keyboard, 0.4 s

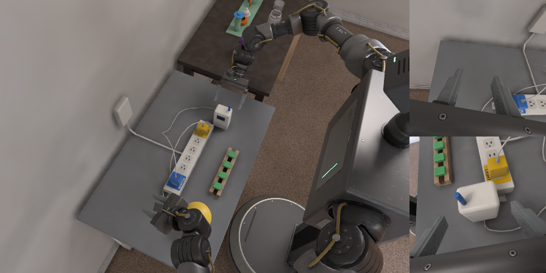R 141 1052 756, -26 75 -61, -92 0 40, 100. L -135 950 273, -68 58 45, 55 0 83, 45. Base. Camera 1176, 3 87 48, 100 -4 0

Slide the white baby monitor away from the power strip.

R> a14 f34 s28
